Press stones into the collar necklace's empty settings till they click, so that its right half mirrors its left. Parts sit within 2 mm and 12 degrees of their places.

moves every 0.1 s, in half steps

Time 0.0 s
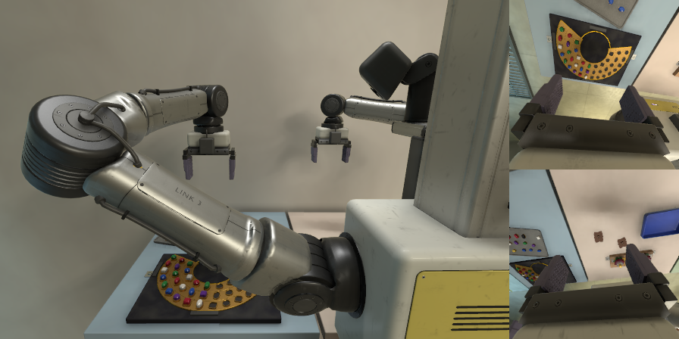C515 R565547464500600500600500503094e634515423 L475544404500600500600500502094e445512329

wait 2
R500498500
R500494500e500494500 Le498496500
R500490500e500488500
R500486500e500486500 L500502500e494492500
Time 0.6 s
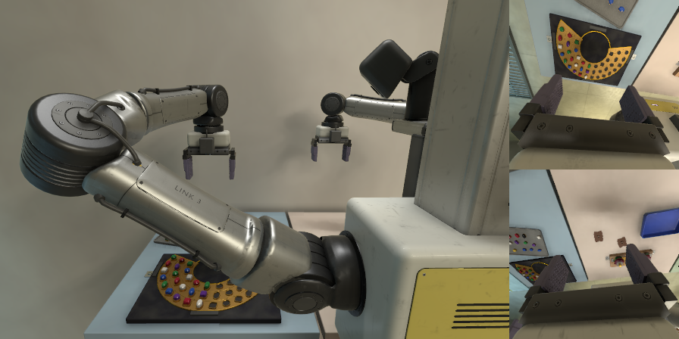C515 R565545464500600500600500503094e634514423 L475544404500600500600500503094e445511329

R500484500e500484500 Le494492500
R500482500e500482500 Le494490500
R500480500e500478500 Le492490502
R500476500e500476500 Le490488502
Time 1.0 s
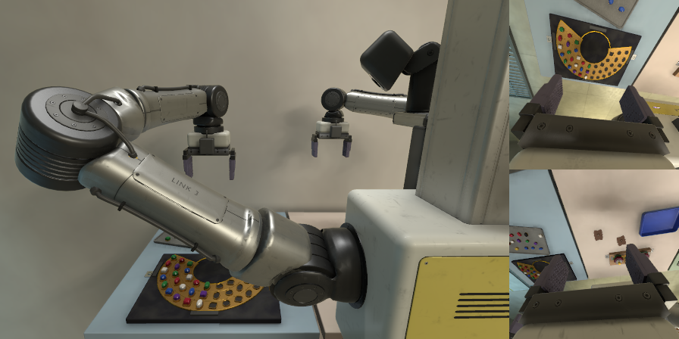C515 R565542464500600500600500502094e634510423 L475544404500600500600500502094e443509329

R500472500e500472500 Le490486502
R500470500e500470500 Le490484502
R500468500e500468500 Le490482502
R500466500e500466500 Le490480502
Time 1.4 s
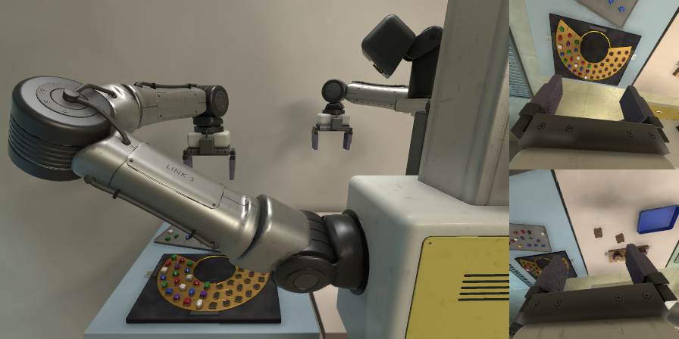C515 R565535464500600500600500503094e634504423 L475544404500600500600500502094e441506330

R500464500e500464500 Le490480502
R500462500e500462500 Le488480503
R500460500e500460500 Le488478505
R500458500e500458500 Le488476505
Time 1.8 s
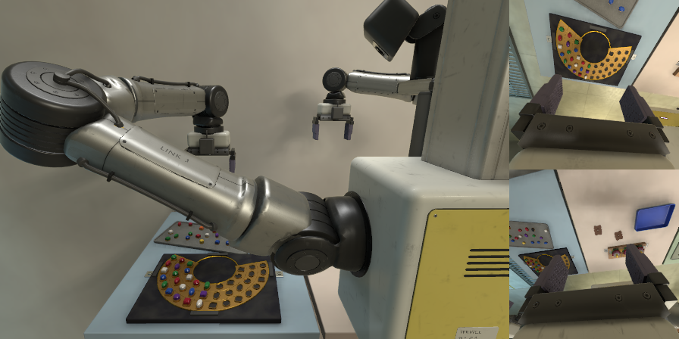C515 R565527464500600500600500503094e634495423 L475544404500600500600500502094e439501330

R500458500e500458500 Le490476504
R500458500e498458500 Le490476504
R500456500e498458500 Le490476504
R500454500e498456500 Le490476506
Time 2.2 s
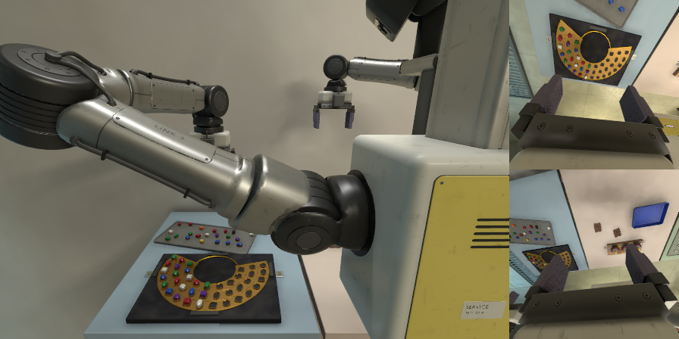C515 R565517464500600500600500502094e634486423 L475544404500600500600500502094e437496331

R500452500e498456500 Le490476506
R500452500e498456498 Le492474506
R500456500e498458500 Le492474506
R500460500e500458500 Le492474508
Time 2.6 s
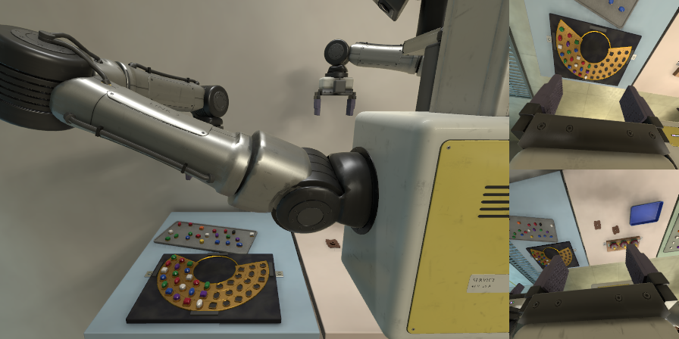C515 R565507464500600500600500503094e633477423 L474544404500600500600500502094e435491333

R500460500e500458500 Le492474508
R500458500e500458500 Le492472508
R500456500e500458500 Le492472508
R500458500e500458500 Le493472510
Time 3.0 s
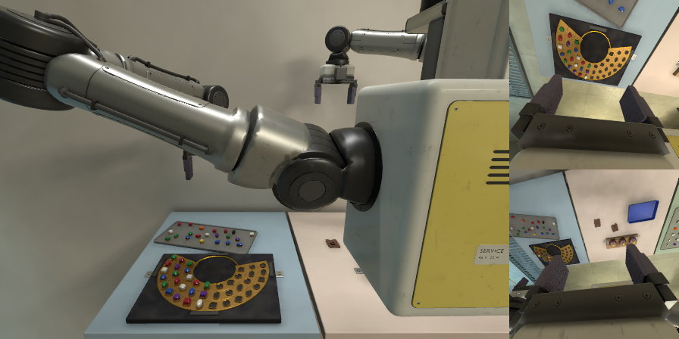C515 R565498464500600500600500503094e634468423 L475544404500600500600500502094e434485334

R500458500e500458500 Le495472510
R500458500e500458500 Le495474510
R500458500e500458500 Le493474510
R500460500e500458500 Le493474512
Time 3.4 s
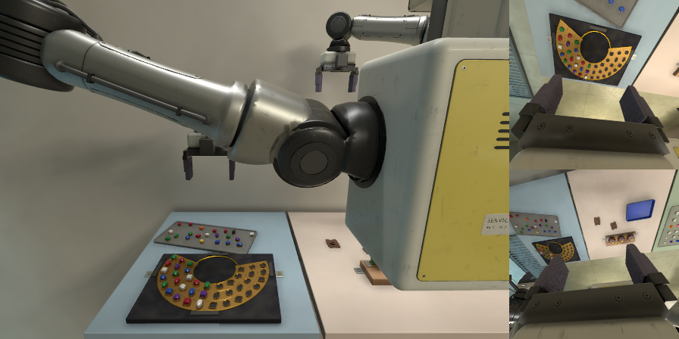C515 R565489464500600500600500502094e634459423 L475544404500600500600500502094e432479336

R500462500e500460502 Le495474512
R500464500e502462502 Le493478512
R500466500e502460502 Le493478512
R500468500e502462500 Le495480510
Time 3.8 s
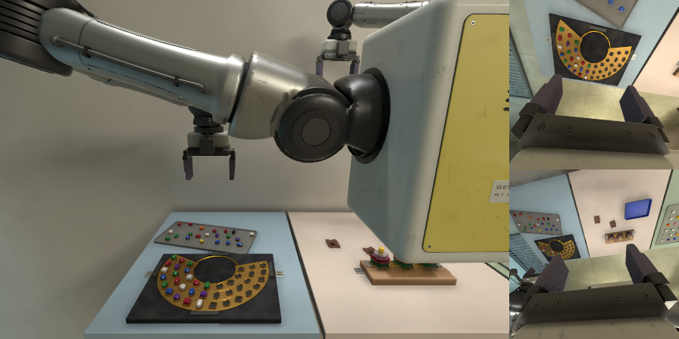C515 R565481464500600500600500502094e634450423 L475544404500600500600500502094e431474339

R500472500e500470500 Le494486508
R500474500e500474500 L500498500e496488506
R500476500e500476500 Le496488506
R500478500e500478500 Le496492506
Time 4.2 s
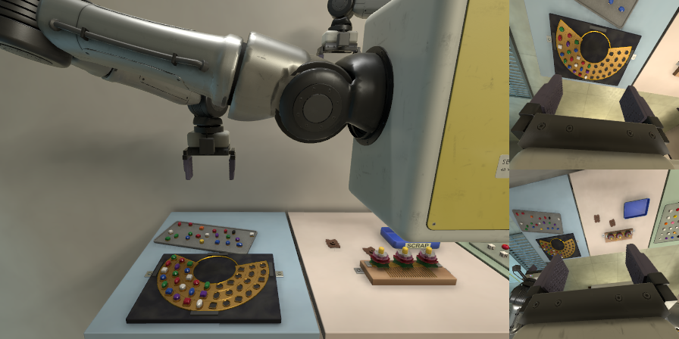C515 R565476464500600500600500502094e634444423 L474544404500600500600500502094e430471341

R500482500e500482500
R500486500e500486500
R500488500e500490500 L500498500
R500490500e500492500
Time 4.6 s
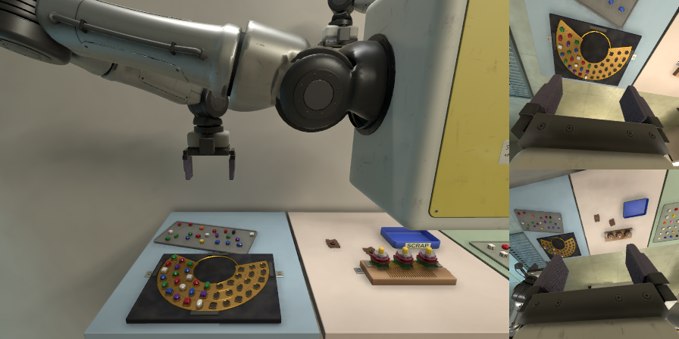C515 R565473464500600500600500503094e634441423 L474544404500600500600500502094e429470342

hold
hold
hold
hold
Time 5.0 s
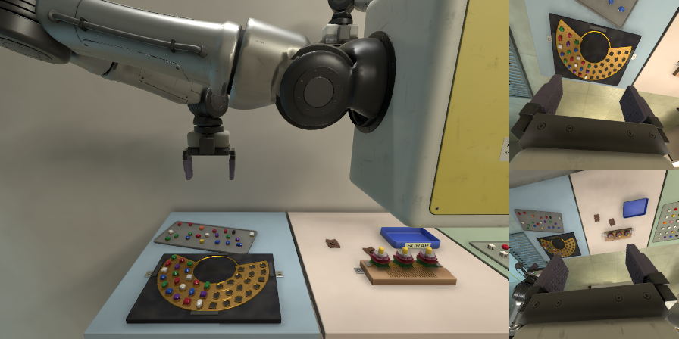C515 R565472464500600500600500502094e634440423 L474544404500600500600500502094e429470342

L493514516500500500460
L484532535500498500460
L473550557500498500460
L466562572
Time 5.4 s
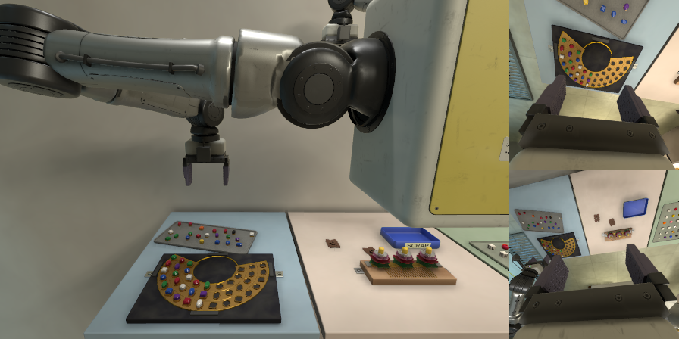C515 R565472464500600500600500502094e634440423 L470552413500600500600500503080e427483345

L462570580500498500460
L464570580500498502460
L464570580500498502460
L462570580502498502464
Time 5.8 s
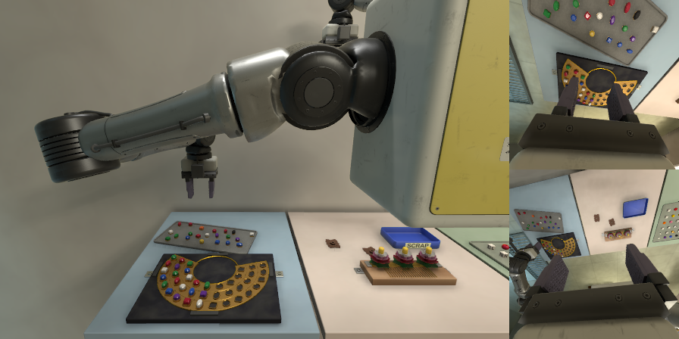C515 R565472464500600500600500502094e634440423 L462567429501600499600499505044e431516353

L462570582
L462570580
L462570582500498502500
L460570582
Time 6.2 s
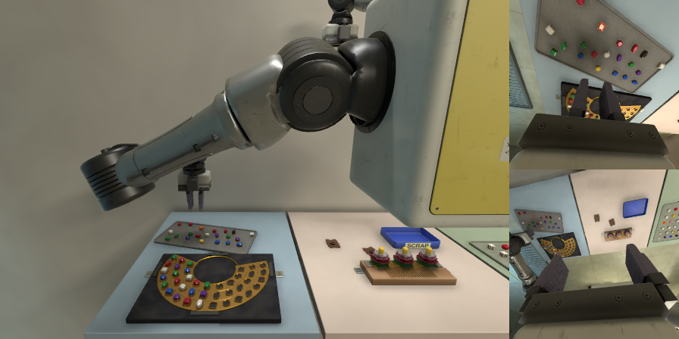C515 R565472464500600500600500502094e634440423 L454582446500600499600500506021e439532364

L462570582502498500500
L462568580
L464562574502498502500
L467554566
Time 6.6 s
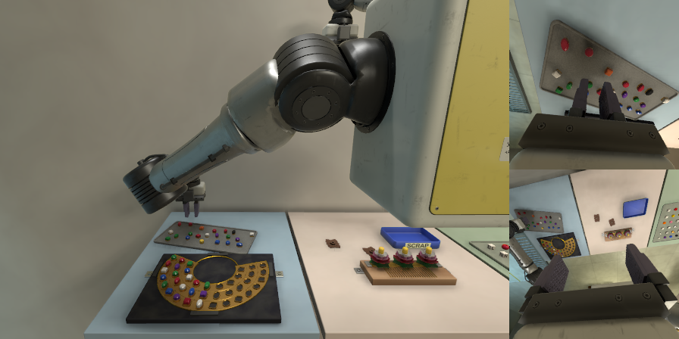C515 R565472464500600500600500502094e634440423 L446597462501600499600499508021e450540380

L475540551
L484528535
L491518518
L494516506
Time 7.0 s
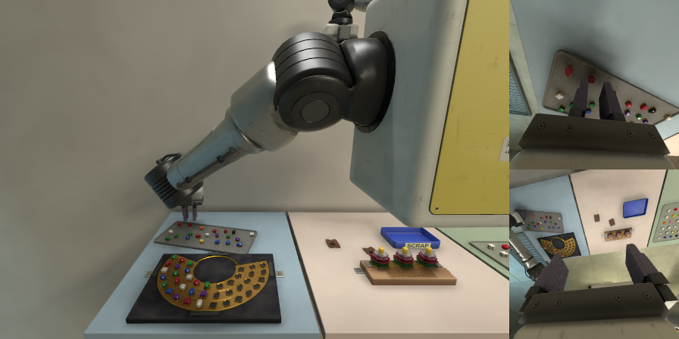C515 R565472464500600500600500503094e634440423 L443603468500600500600500507021e457541389

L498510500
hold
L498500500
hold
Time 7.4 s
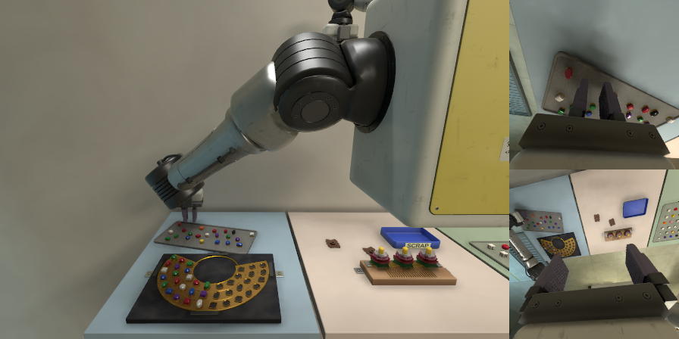C515 R565472464500600500600500503094e634440423 L443604468500600500600500508021e457542389

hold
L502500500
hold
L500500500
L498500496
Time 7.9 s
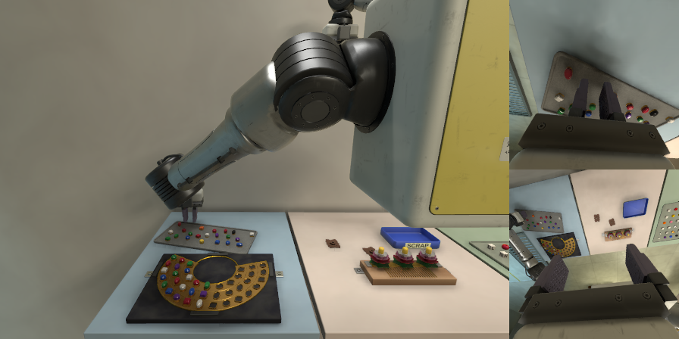C515 R565472464500600500600500502094e634440423 L443604468500600500600500507021e457542389

L491500478
L486500459500502500500
L484500453500504500500
L486500461500504500500
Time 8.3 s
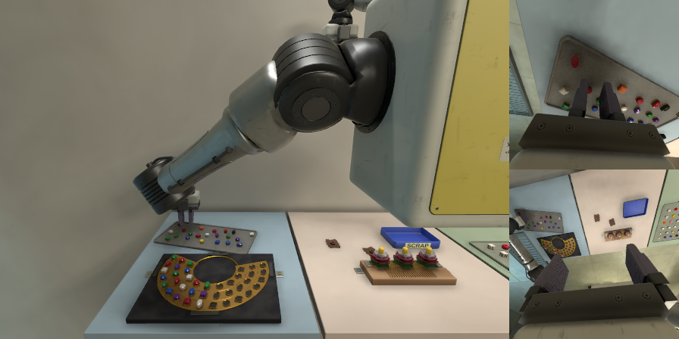C515 R565472464500600500600500503094e634440423 L441604461500600500600500506021e452542382

L493502480
L498504494
hold
hold
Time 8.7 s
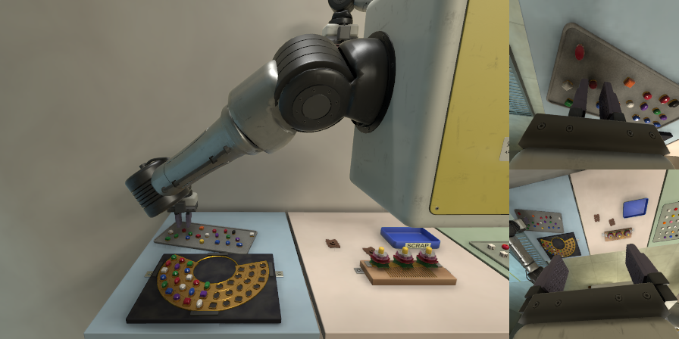C515 R565472464500600500600500502094e634440423 L440604459500600500600500505021e451542379

L500500500
hold
L500502500
L500512500
L500520500500502500500
L502518500
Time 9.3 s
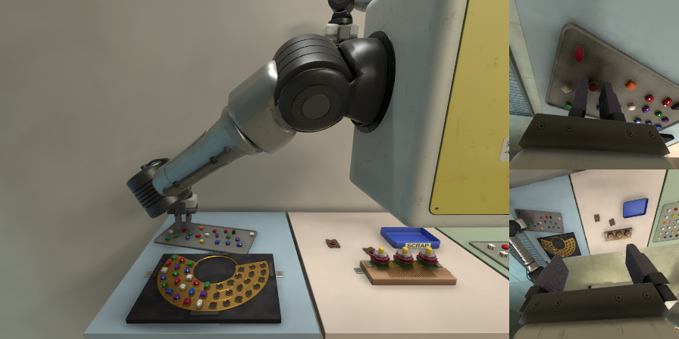C515 R565472464500600500600500502094e634440423 L440607459500600500600500505021e452543380

L502510500
L500504500
hold
hold
L500500500500500500479
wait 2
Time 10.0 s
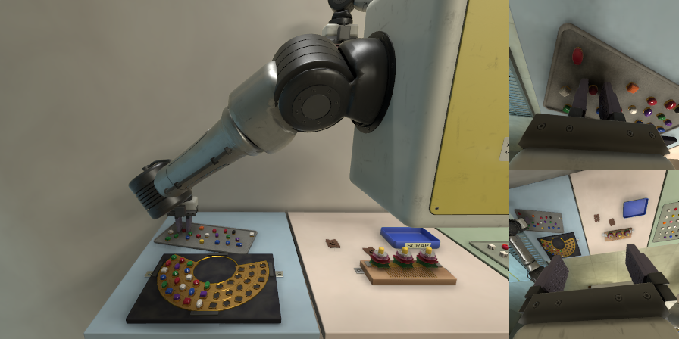C515 R565472464500600500600500503094e634440423 L440608459500600500600500504021e452543380

hold
hold
hold
hold
hold
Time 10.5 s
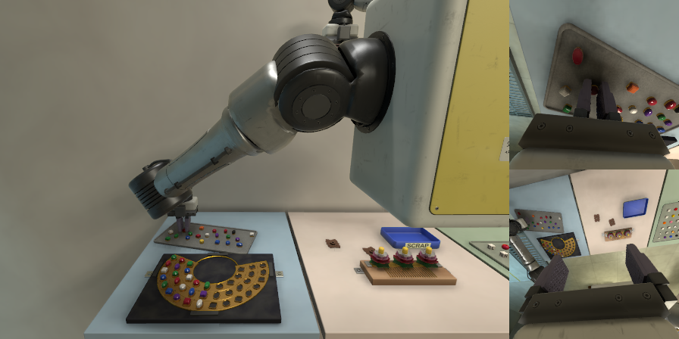C515 R565472464500600500600500502094e634440423 L440608459500600500600500504013e452543380

L500482500
L502464498
L509464482
L520474461500502500500
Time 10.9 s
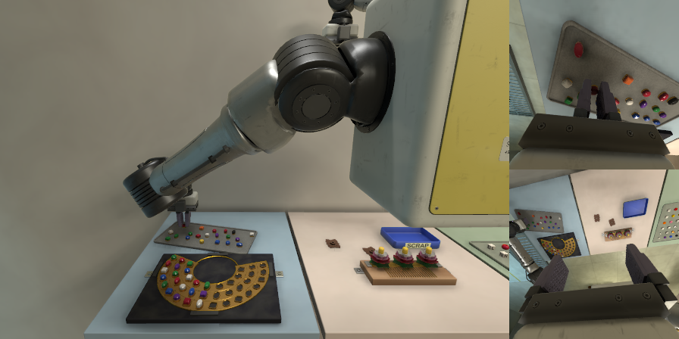C515 R565472464500600500600500502094e634440423 L441602458500600500600500504013e449542377

L535482434500504500500e459482434
L544484418500504498500
L548486410500506498500
L549488407
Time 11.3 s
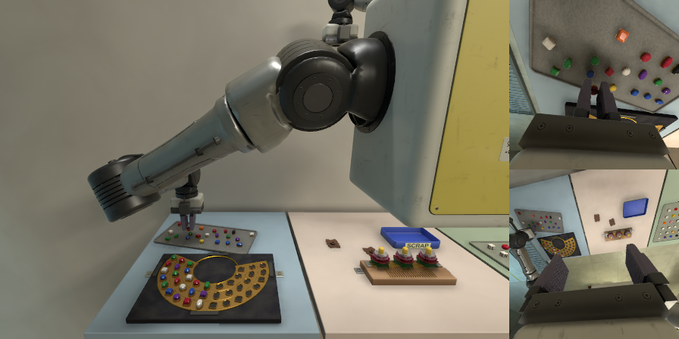C515 R565472464500600500600500503094e634440423 L449599441499600501600501501013e441537362

L550492409498504498500
L549494407498504498500
L550496409500506500500
L549498407
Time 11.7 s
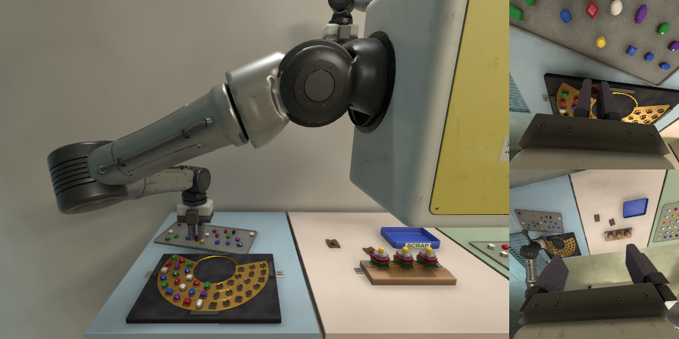C515 R565472464500600500600500502094e634440423 L460597422499600500600501497013e434527348

L550500409500504498500
L548500410498504498500
L548502410498506500500
L548504410
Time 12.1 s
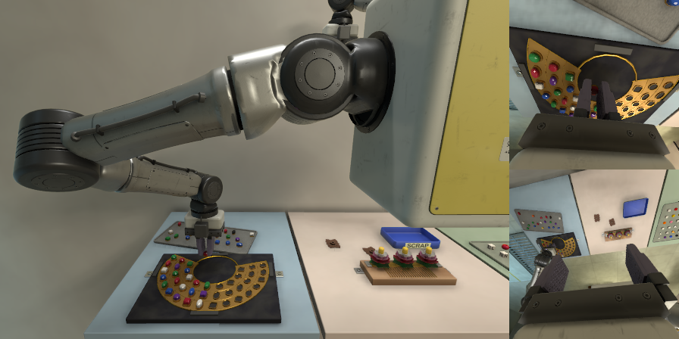C515 R565472464500600500600500502094e634440423 L471597403499600500600501494013e430515342

L546506416500504498500
L540510426500504498500
L529512446500504500500
L520516463
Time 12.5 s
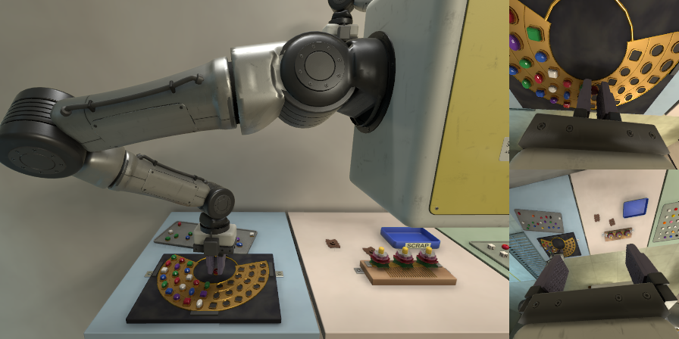C515 R565472464500600500600500502094e634440423 L479599387500600500600500491013e428509340

L509518482
L504518494
L500512502
hold
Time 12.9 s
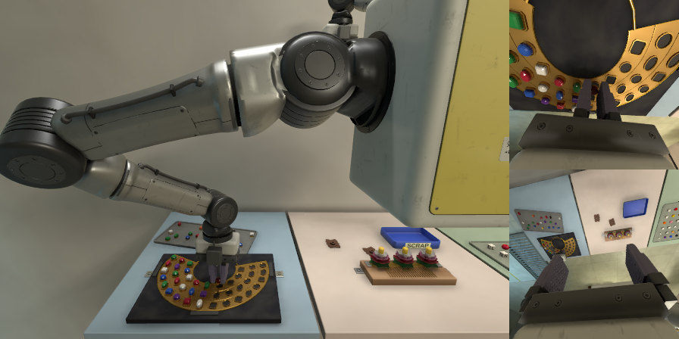C515 R565472464500600500600500502094e634440423 L481602385500600500600500491013e429513339

hold
hold
L500506498
L502512496
L502512498
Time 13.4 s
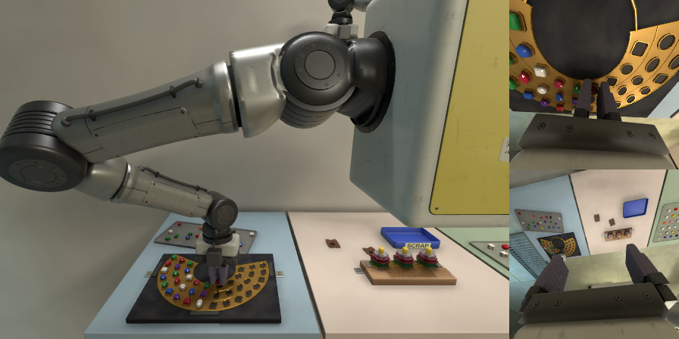C515 R565472464500600500600500503094e634440423 L481604385500600500600500491013e429514338

L502508500500502500510
L500504500500502500504
L500502500
hold
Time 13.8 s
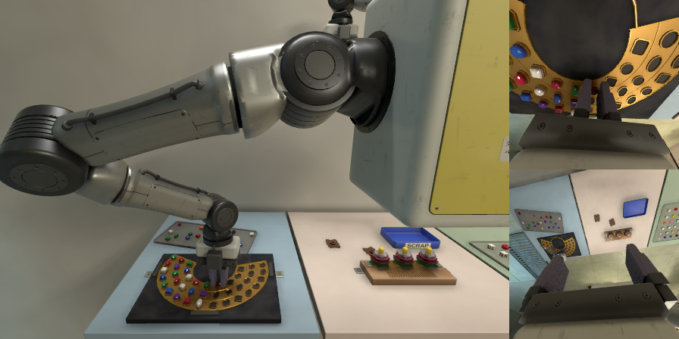C515 R565472464500600500600500502094e634440423 L481605385500600500599500490013e430515338

hold
hold
L500498500
L500490500
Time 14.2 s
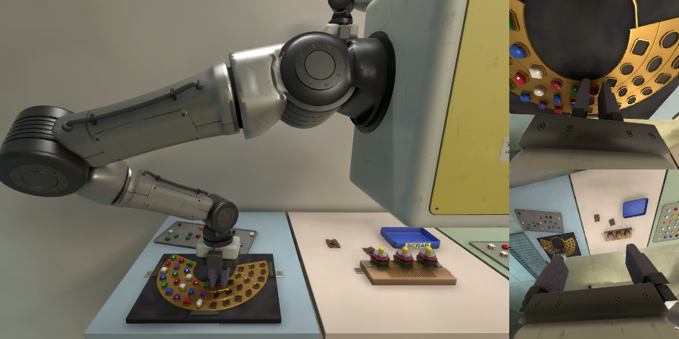C515 R565472464500600500600500503094e634440423 L481605385500600500599500490017e430515338

L500484500
L500486500
hold
hold
L500502500500500500483
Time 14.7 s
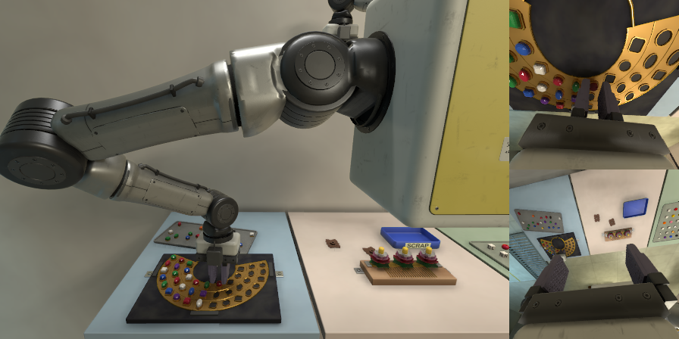C515 R565472464500600500600500502094e634440423 L481602385500600500599500490017e429513339

hold
L500500500
hold
hold
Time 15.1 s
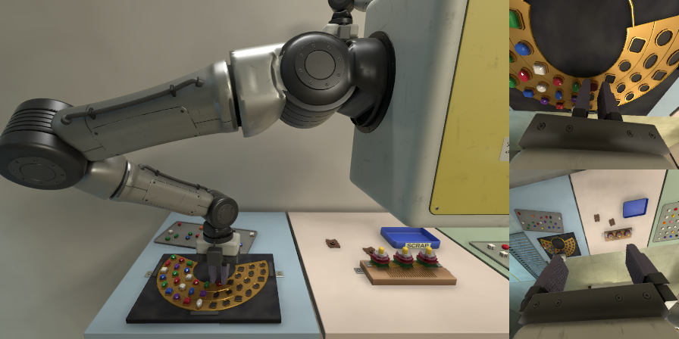C515 R565472464500600500600500502094e634440423 L481602385500600500599500490011e429513339

hold
hold
hold
hold
L500506500
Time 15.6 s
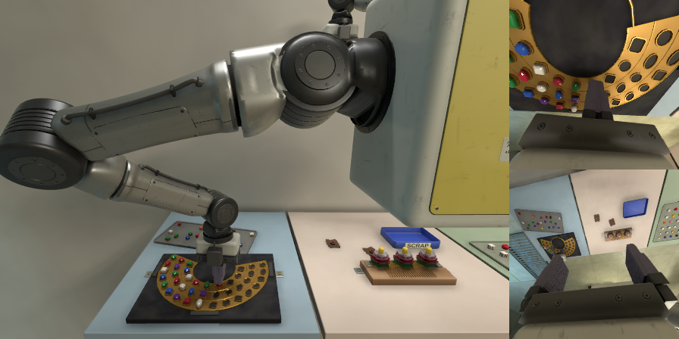C515 R565472464500600500600500502094e634440423 L481602385500600500599500490000e429513339

L500514500
L500520500
L500522500
L500528500
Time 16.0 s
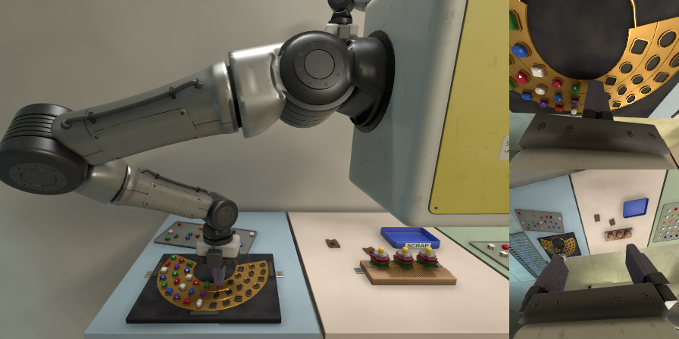C515 R564472464500600500600500503094e634440423 L481604385500600500599500490000e430515338

L500530500
L500530500500498500500
hold
hold
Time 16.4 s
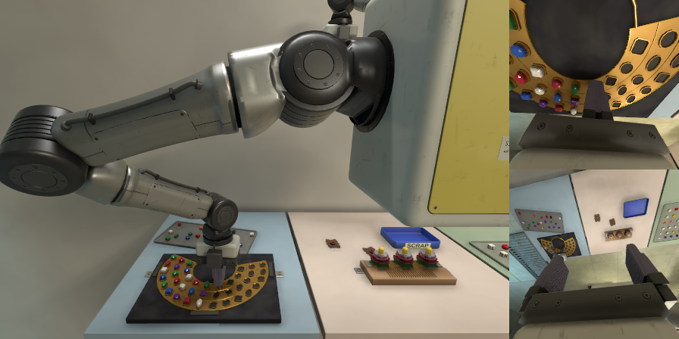C515 R564472464500600500600500503094e634440423 L481604385500600499600500490000e430515338

L500502500
L500476504502500500521
L497466524
L490472547502504500500
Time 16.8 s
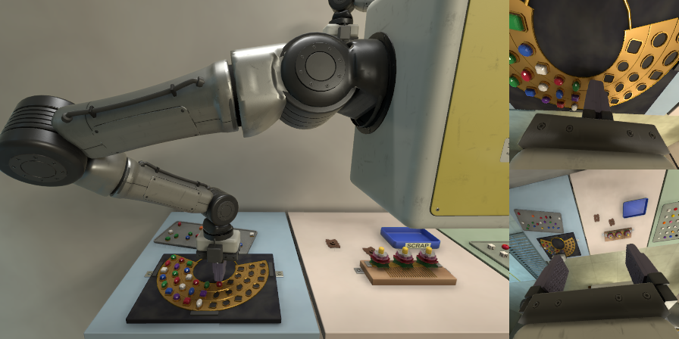C515 R565472464500600500600500502094e634440423 L481600386500600500600500490000e429512340

L488486577500506500500
L487494599500506500500
L483498609500504500500
L481502609500504500500
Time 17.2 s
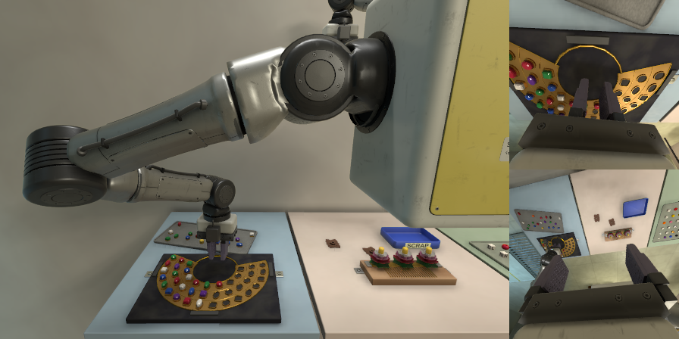C515 R565472464500600500600500502094e634440423 L477598406500600500599500486021e432524343

L483506607500506500500
R500500500 L485508607502506500500
L485512601502506502500
L484514587500506502500
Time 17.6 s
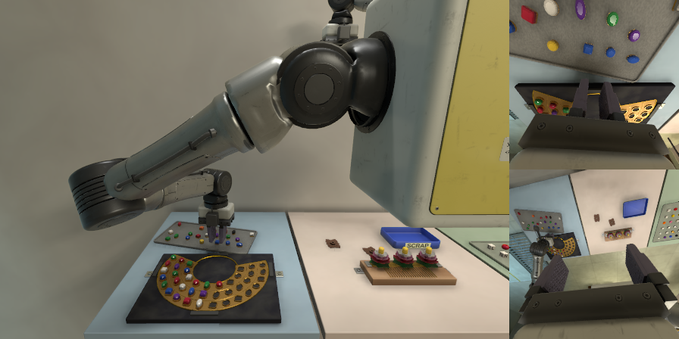C515 R565472464500600500600500502094e634440423 L474600428501600500598499482021e440538355

L487516565
L492516542502502500500
L495520520
L498520504
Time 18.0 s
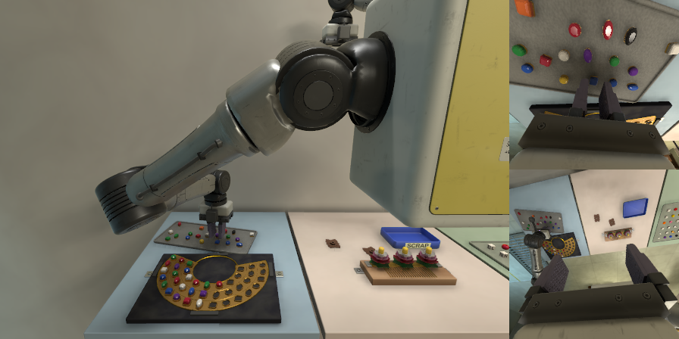C515 R565472464500600500600500502094e634440423 L472603438501600500598499480021e445543362

L500514498500500502500
hold
hold
hold
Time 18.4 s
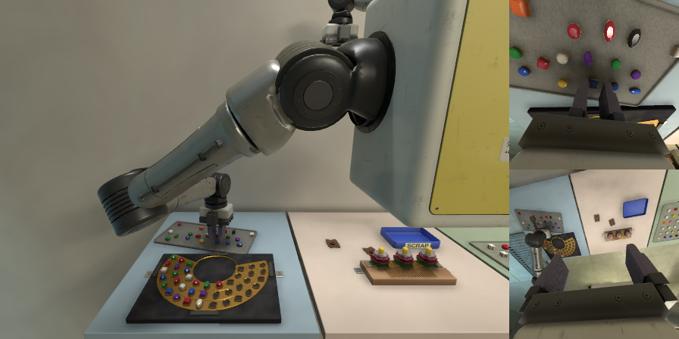C515 R565472464500600500600500503094e634440423 L472605438500600500598500480021e445544362

L500510500
L500520500
L500520500
L500512500
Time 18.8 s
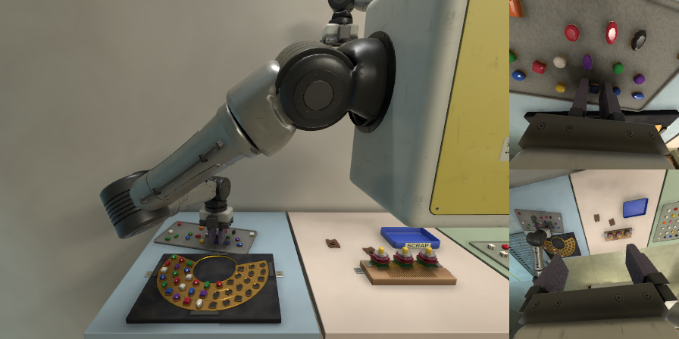C515 R565472464500600500600500502094e634440423 L472608438500600500598500480021e446545362

hold
hold
L500500500500500500479
hold
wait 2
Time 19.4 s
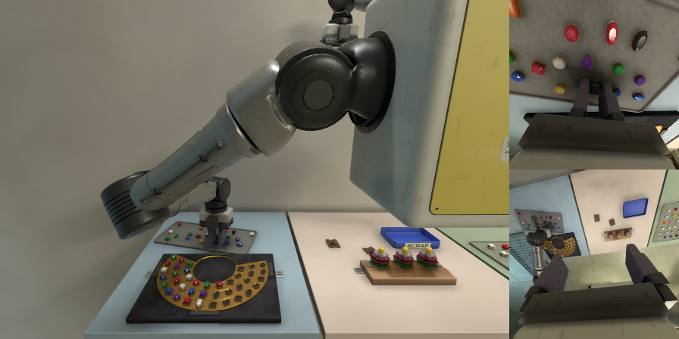C515 R565472464500600500600500502094e634440423 L472609438500600500598500480015e446546363

hold
hold
hold
hold
L500482500
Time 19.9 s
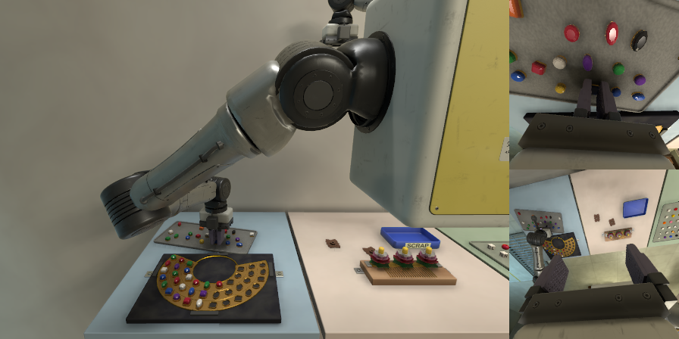C515 R565472464500600500600500502094e634440423 L472608438500600500598500480012e446546363

L502466496
L507462478
L514468453500498500500
L524476423500496498500
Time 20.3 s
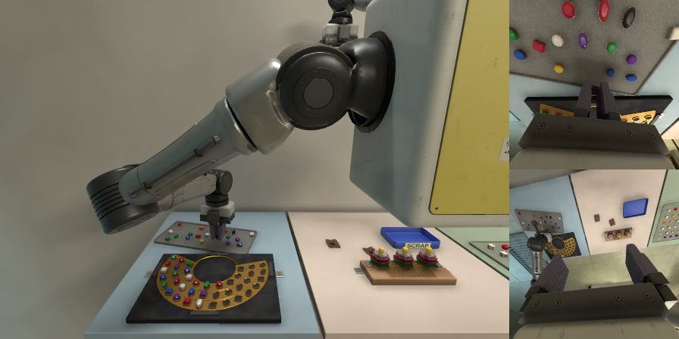C515 R565472464500600500600500503094e634440423 L474601432500600501598501481012e443541359

L531480402500494498500
L533484392
L533488392498496500500
L535494392498494500500
